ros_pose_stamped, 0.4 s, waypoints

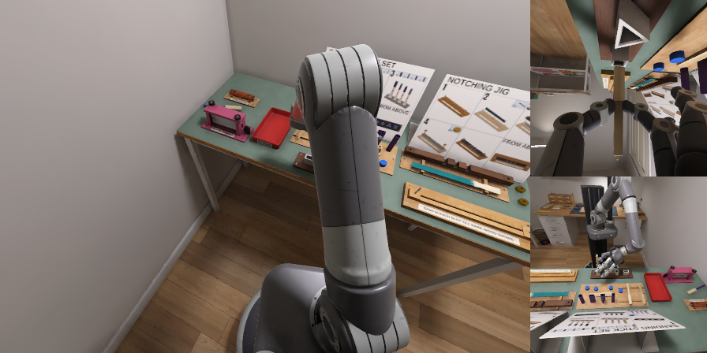R 541 -120 120, -16 -87 -47, 98 -19 2, 7, tips 0 -16 175, 30 95 176, 0 14 177, -30 95 176. Base. Camera 12 166 716, 57 8 -82, 13 -99 0
pose: {position: {x: 0.5413, y: -0.1204, z: 0.1199}, orientation: {x: 0.665, y: 0.540, z: -0.393, w: 0.333}}
gripper: {position: 0.0069}
thumb: {thumb_x: 0.0000, thumb_y: -0.0163, thumb_z: 0.1749}
index: {index_x: 0.0303, index_y: 0.0948, index_z: 0.1761}
middle: {middle_x: 0.0000, middle_y: 0.0139, middle_z: 0.1772}
ring: {ring_x: -0.0303, ring_y: 0.0949, ring_z: 0.1761}
base: {forward: 0.0000, left: 0.0000, turn_left: 0.000}

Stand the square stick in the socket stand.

pose: {position: {x: 0.5401, y: -0.1236, z: 0.1092}, orientation: {x: 0.670, y: 0.536, z: -0.392, w: 0.333}}
gripper: {position: 0.0000}
thumb: {thumb_x: 0.0000, thumb_y: 0.0108, thumb_z: 0.1610}
middle: {middle_x: 0.0000, middle_y: -0.0271, middle_z: 0.1520}
ring: {ring_x: -0.0303, ring_y: 0.0948, ring_z: 0.1761}
